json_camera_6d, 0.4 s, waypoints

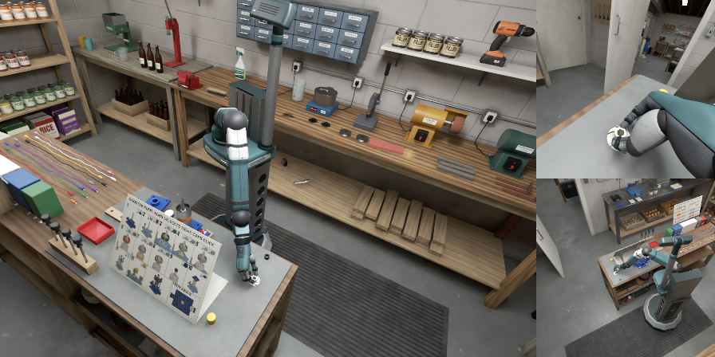R -55 379 1097, 36 82 44, -33 56 -76, 9, tips 15 30 124, 15 63 126, 6 44 74. Base. Camera 1008, 9 -79 -61
{"arm": {"position": [-0.055, 0.379, 1.097], "rotation": [0.873, -0.133, -0.469, -0.326, 0.558, -0.763], "gripper": 0.009, "thumb": [0.015, 0.030, 0.124], "index": [0.015, 0.063, 0.126], "middle": [0.006, 0.044, 0.074]}, "base": [0.000, 0.000, 0.000]}

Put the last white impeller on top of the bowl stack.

{"arm": {"position": [-0.055, 0.373, 1.093], "rotation": [0.873, -0.131, -0.469, -0.327, 0.557, -0.763], "gripper": 0.000, "thumb": [0.016, 0.036, 0.122], "index": [0.016, 0.056, 0.124], "middle": [0.006, 0.044, 0.071]}, "base": [0.000, 0.000, 0.000]}
